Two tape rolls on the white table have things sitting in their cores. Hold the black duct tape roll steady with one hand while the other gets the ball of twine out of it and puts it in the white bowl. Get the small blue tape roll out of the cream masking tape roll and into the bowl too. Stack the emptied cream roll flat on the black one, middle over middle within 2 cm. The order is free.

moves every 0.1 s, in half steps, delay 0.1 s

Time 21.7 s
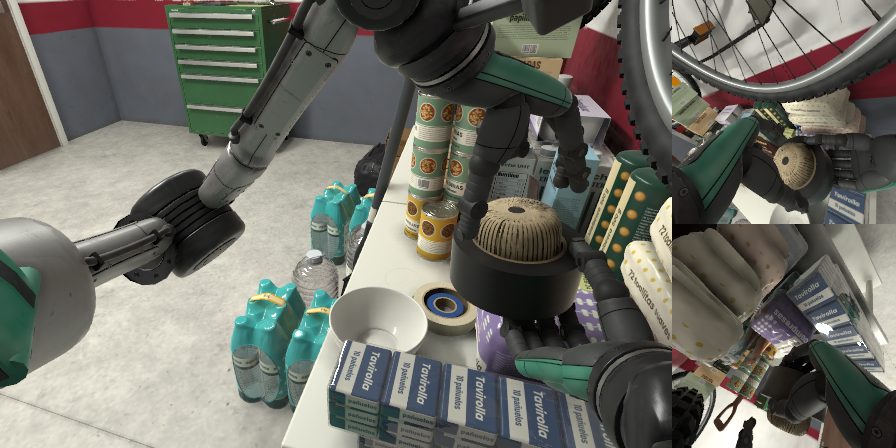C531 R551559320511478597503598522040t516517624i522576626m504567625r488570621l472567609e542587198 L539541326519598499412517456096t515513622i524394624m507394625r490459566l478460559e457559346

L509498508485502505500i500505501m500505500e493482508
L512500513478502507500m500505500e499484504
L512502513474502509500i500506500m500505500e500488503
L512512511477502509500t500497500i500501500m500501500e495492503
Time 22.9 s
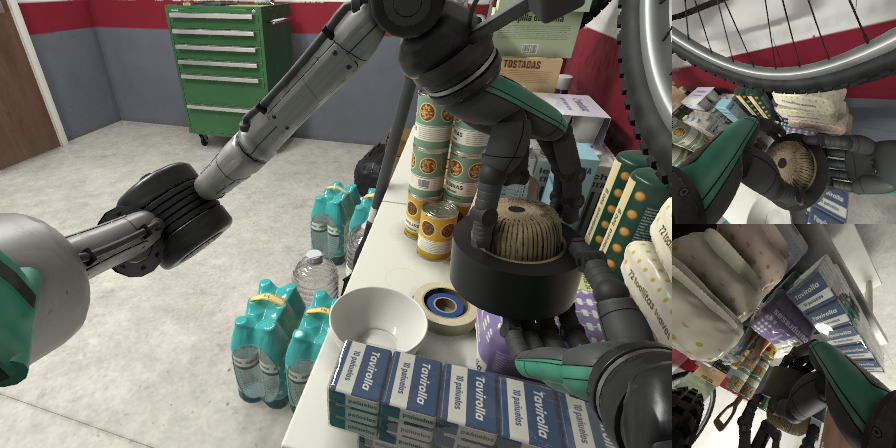C531 R551559320511478597503598521040t516517624i522576626m504567625r488570621l472567609e542587198 L543547329511597477410500456087t515505624i524403625m507402625r490460566l479461560e454557348

L500502497
L500506497500498500500
L500508497
Ri500483497r500498500l500499500 L498508499
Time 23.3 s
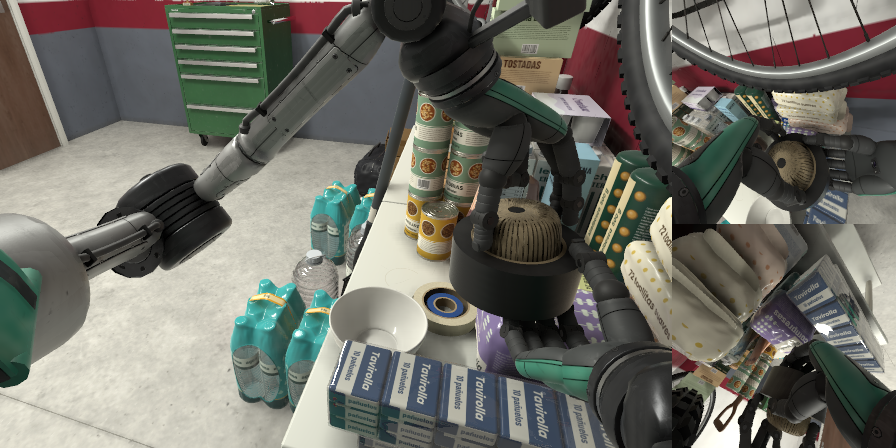C531 R551559320511479597503598521040t516517624i520576626m504567625r488569621l472567609e542587198 L543548329512597477410500455087t515504624i524403625m506402625r490460566l479461560e453558348

R498498499500500500500 L498498499
hold
Rt503517497i499480496r500498499 Lm499501501
R500498500
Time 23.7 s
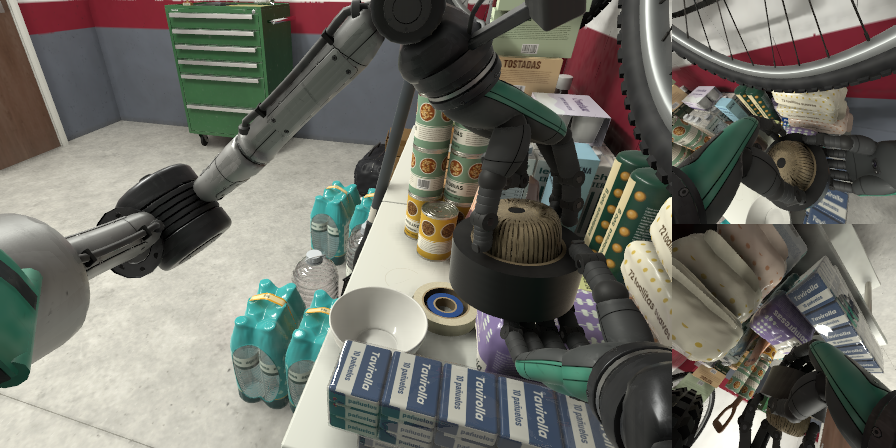C531 R551559320511479597503598521039t516518624i521577626m504567625r488569621l472567609e542586198 L543548329512597477411500455087t515504624i524403625m507402625r490460566l479461560e453558348

hold
hold
Lt500499500i500502500m500501500
Lt500493500i500507500m500507500
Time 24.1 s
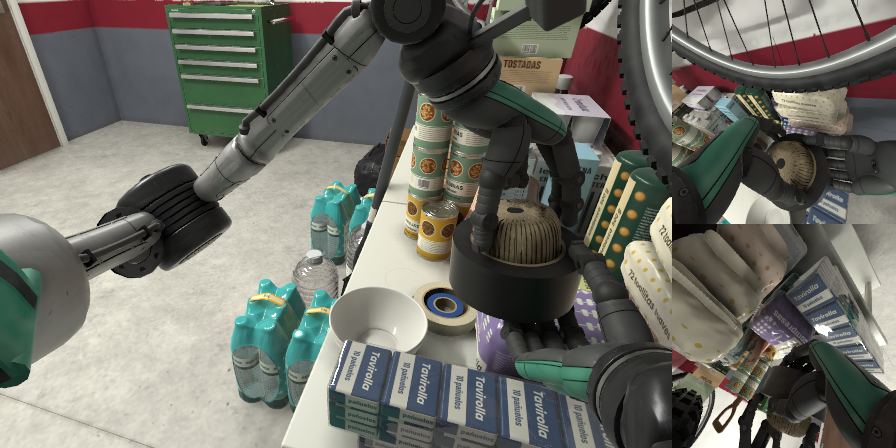C531 R551559320511479597503598521039t516518624i521577626m504567625r488568620l472567609e542587198 L543548329512597477411500455087t515504624i524403625m506402626r490460566l479461560e453558348

Lt500489500i500512500m500511500
Lt500495500i500512500m500512500
Lt499500500i500499500m500501500
Lt500495501i500497500m501503500r500500499l500499499
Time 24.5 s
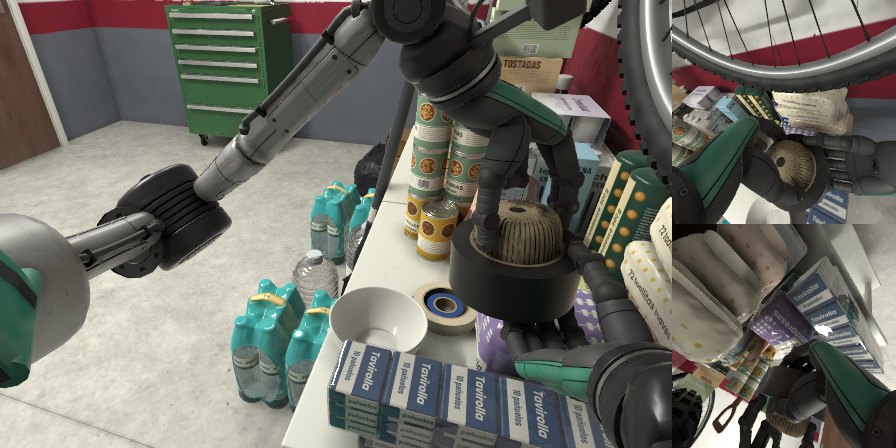C531 R551559320511479597503598521039t515518624i521577626m504567625r488568620l472567609e542587198 L543548329512597477411500455075t516500624i524415625m506405626r490460566l479461560e453558348

Lt500488501i500499500m500505499r500500497l500500497
Lt500484501i500505501m500508500l501500497
Lr500500497l501500497
Lt499487500i500504500m500511500r500500497l501499497
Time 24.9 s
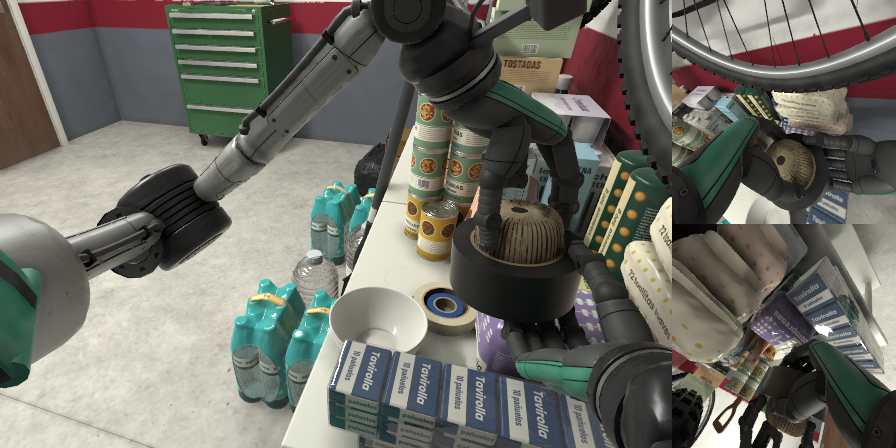C531 R551559320512479597503598521039t515518624i521577626m504567625r488568620l472567609e542586198 L543548329512597477411500455073t516497625i524414626m506404625r490460563l479461557e453558348

Lr500500497
Lm500512499r500500497l500500498
Lr500499497l500500498
L500492500t498488500l500500498
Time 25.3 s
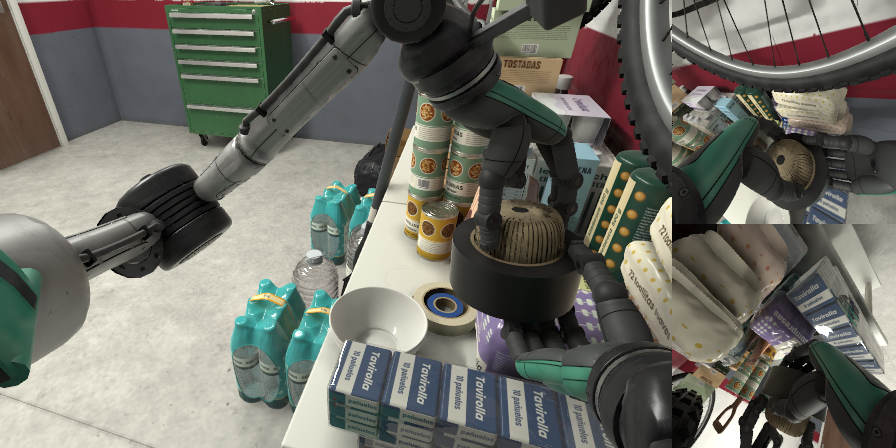C531 R551559320512479597504598521039t515518624i521577626m504567625r488568620l472567609e542586198 L543548329511597477411500455072t516497625i524417626m506404625r490460560l479460554e453558348

L500482500r500499497l500499498
L498464499
Ri499481496r500500501 L498450499t499487500i499507500m500507500r500499498l500499499
L500432500t501487499i499510499l500499499
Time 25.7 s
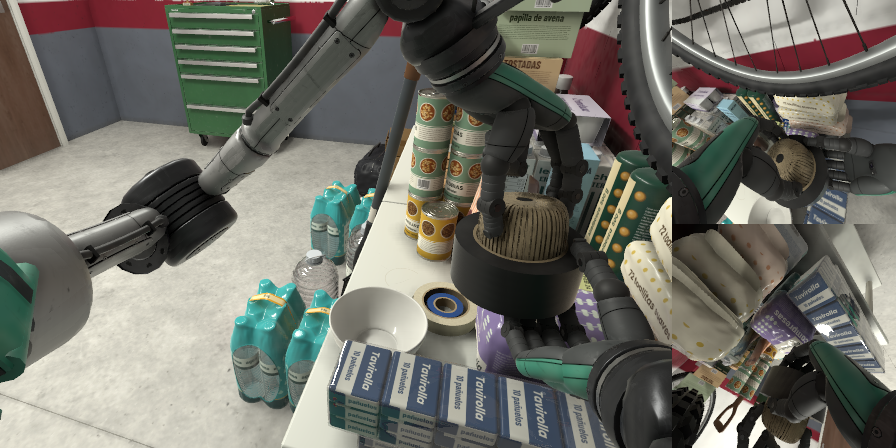C531 R551559320512479597503598521040t517517624i521577626m504567625r488567620l472567609e542586198 L542544329511597477411500455065t514494625i524415626m506413625r490459557l479459552e455556348

L501424498r499499499e523444504
L500442497t502487499m500505499r499499499e510450506
Rt502517497i499480496m500499500r500499500l500499500 L497472500
Li499508500
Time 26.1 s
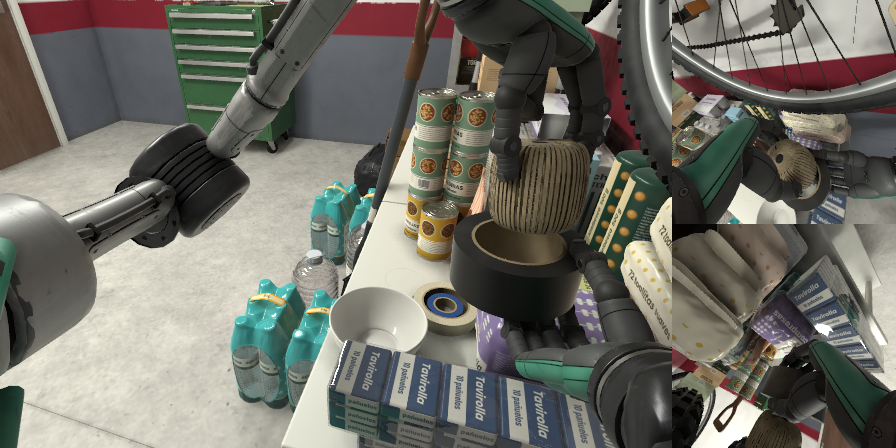C531 R551559320511479597503598521039t516517624i521577626m504567625r488568621l472567609e542587198 L543531328511597477410500455064t515494624i524416625m506414625r490458556l478459551e460547348

hold
hold
Rr500499500l500499500 L484496515500504500500
L467494538500506500500
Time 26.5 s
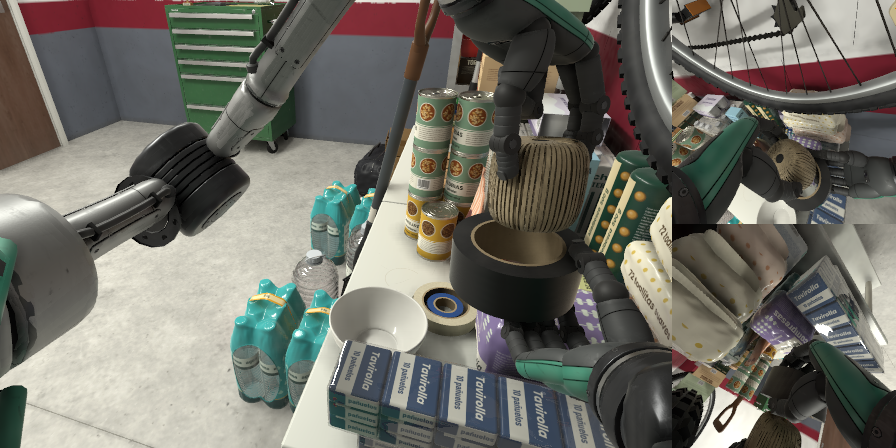C531 R551559320511479597503598521039t516517624i521576626m504567625r488567621l472567609e542587198 L542531329511597477410500456064t515494624i524416626m506414625r490458556l478459551e460547349

L449496562498510499500
L439502577497514500500
L438512584496516499500
Rr500499500 L439524585496518499500
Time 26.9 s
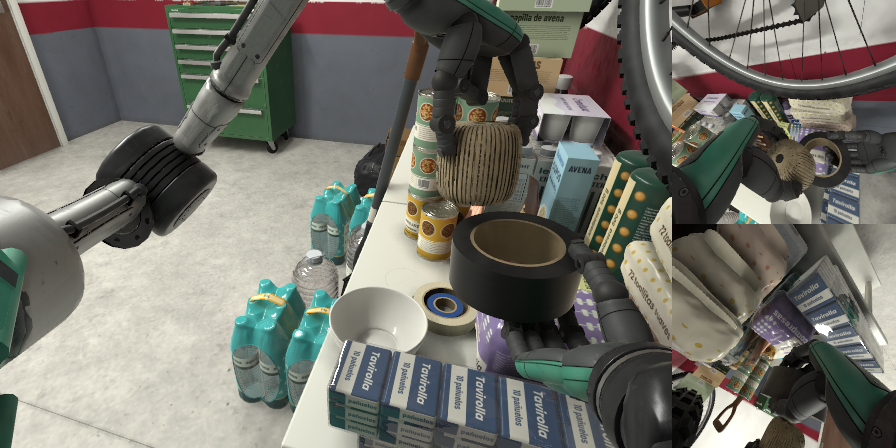C531 R551559320511479597503598521039t515517624i521576626m504567625r488566621l473567609e542587198 L532531342510596475407500463064t515494624i524416626m506414625r490458556l478459551e450548351

L445538582496522499500
L447548579497522500500t502486500r500499500
L457564568497522500500
L463578555496522499500
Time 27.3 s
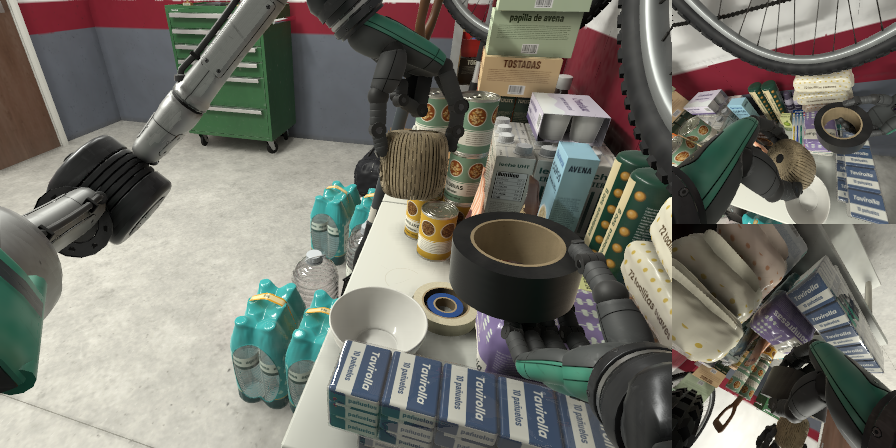C531 R551559320511479597503598521039t515517624i521576626m504567625r488565621l473567609e542587198 L520540359506595471403499477064t515494624i524416626m506414625r490457556l478459551e436551351

L475592531496522499500
L486602509497520500500
L497606492497518500500
L502606486497516500500e473530485
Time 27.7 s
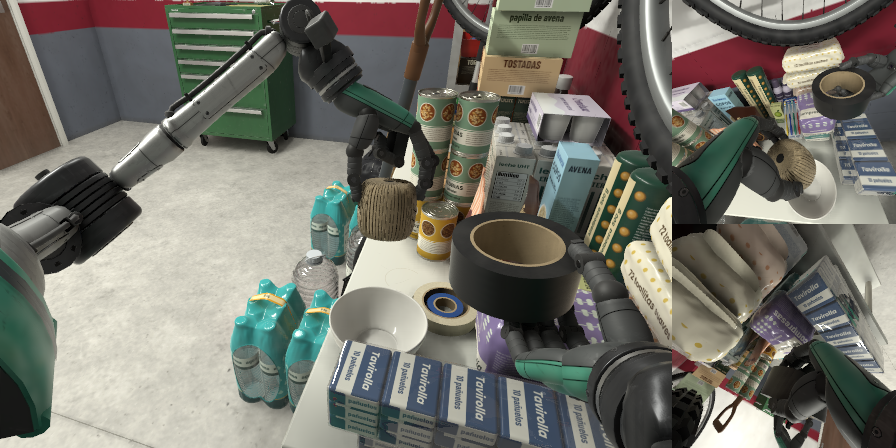C531 R551559320511479597503598521039t515517624i521576626m504567625r488565621l473567609e542587198 L516561365502594467400499493064t516494625i524416626m506414625r490457556l478459551e426556349

L503602484497514500500
L502596486497514500500
L501582487498512499500
L501560490498508499500
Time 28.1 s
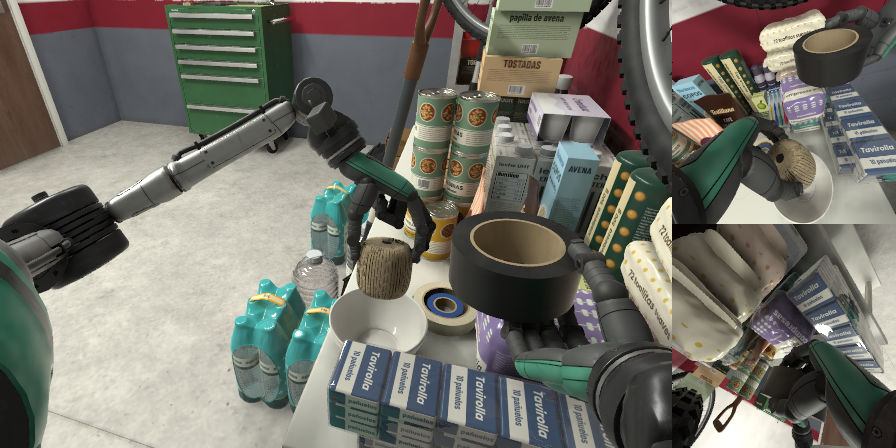C531 R551559320511479597503598521039t515517624i521576626m504567625r488565621l473567609e542586198 L516582362498594465400499503064t516494625i524416626m506414625r490457556l478459551e422563346

L501530493
L500510497500502500500
hold
hold
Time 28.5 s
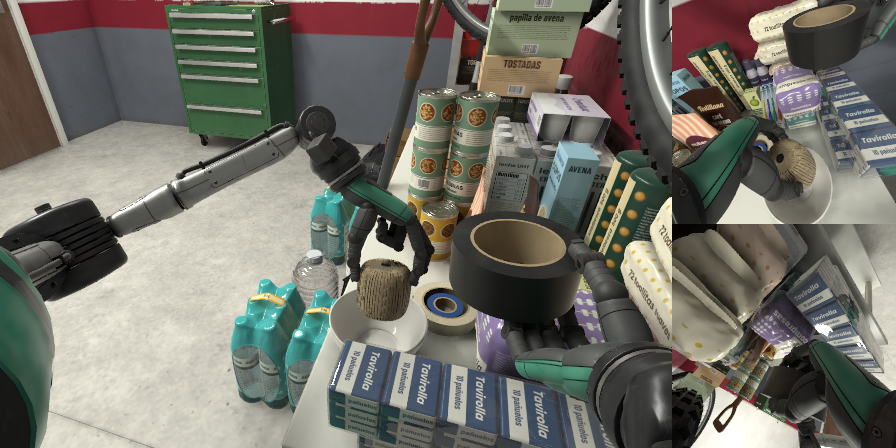C531 R551559320511479597503598521039t515517624i521576626m504567625r488565621l473567609e542586198 L516588361498593465400500506064t516494625i524416626m506414625r490457556l478459551e422566345

L497524495
L494552489
L494572489
L495572493
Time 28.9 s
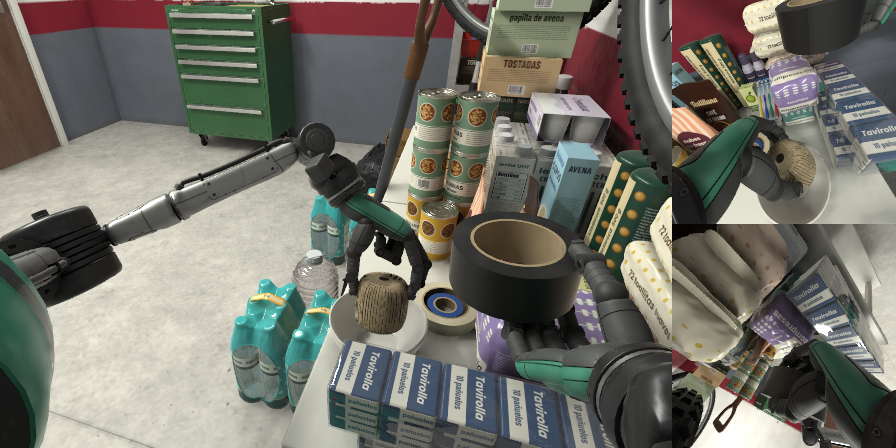C531 R551559320511479597503598521039t515517624i521576626m504567625r488565621l473567609e542586198 L516595359498593465400500506064t516494625i524416626m506414625r490457556l478459551e421568344

L497566497
L498552499
L500528500500500500500
hold
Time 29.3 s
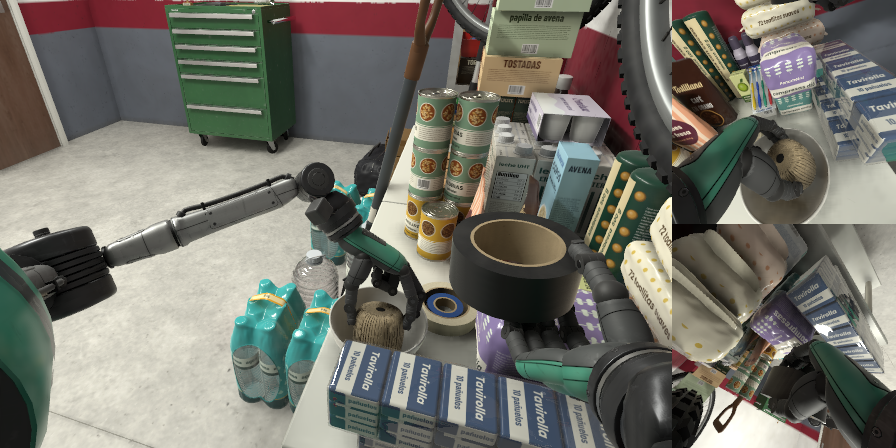C531 R551559320511479597503598521039t515517624i521576626m504567625r488565621l473567609e542586198 L515608359498593464400500506064t516494625i524416626m506414625r490457556l478459551e419573341

hold
L498498499
hold
L498502499
L498506499
L500508500498500499500
